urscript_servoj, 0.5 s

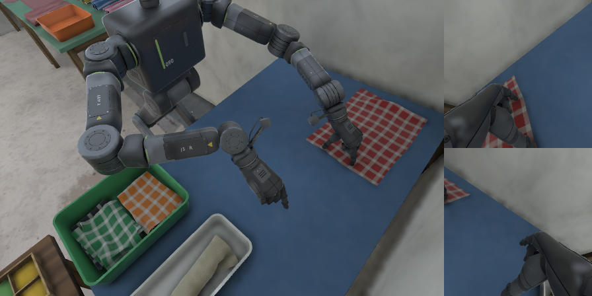R joints 85 38 -90 90 52 -64 68, 606 -165 90, 1 8 -100, 99 -10 0, 69, tips 15 -10 124, 15 104 124, 6 44 74, -10 40 66, -22 39 59. L joints 71 20 -71 55 49 -52 35, 689 133 15, 1 -5 -100, -99 10 -1, 64, tips 15 11 123, 15 -94 127, 6 -44 74, -10 -40 66, -21 -39 60. Torso joints 270. Base. Camera 778 -454 740, -48 39 -79, 74 66 -12
servoj([1.4903, 0.6647, -1.5655, 1.5659, 0.9003, -1.1149, 1.1914]) # right
rq_move(71) # right
set_thumb([0.015, -0.010, 0.124]) # right
set_index([0.015, 0.104, 0.124]) # right
set_middle([0.006, 0.044, 0.074]) # right
set_ring([-0.010, 0.040, 0.066]) # right
set_little([-0.022, 0.039, 0.059]) # right
servoj([1.2399, 0.3469, -1.2462, 0.9666, 0.8575, -0.9143, 0.6034]) # left
rq_move(84) # left
set_thumb([0.015, 0.011, 0.123]) # left
set_index([0.015, -0.094, 0.127]) # left
set_middle([0.006, -0.044, 0.074]) # left
set_ring([-0.010, -0.040, 0.066]) # left
set_little([-0.021, -0.039, 0.060]) # left
set_torso([0.270])
set_base([0.000, 0.000, 0.0000])

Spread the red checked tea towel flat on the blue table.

servoj([1.4643, 0.7295, -1.5353, 1.5530, 0.9430, -1.0318, 1.1380]) # right
set_middle([0.006, 0.044, 0.075]) # right
set_little([-0.021, 0.039, 0.059]) # right
servoj([1.2274, 0.2477, -1.2315, 0.9464, 0.8244, -0.9250, 0.6785]) # left
rq_move(85) # left
set_index([0.017, -0.093, 0.127]) # left
set_middle([0.006, -0.043, 0.074]) # left
set_base([0.000, 0.000, 0.0002])
